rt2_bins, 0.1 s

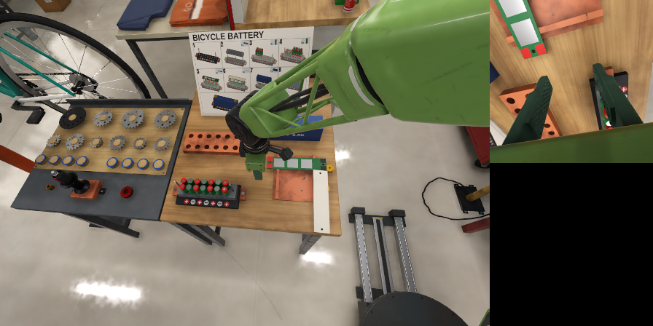R 844 27 98, 0 0 -100, -64 77 0, 55. Camera 595 225 727, 41 -25 -88, -69 -71 -12

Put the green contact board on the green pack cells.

0 120 111 122 128 128 128 120
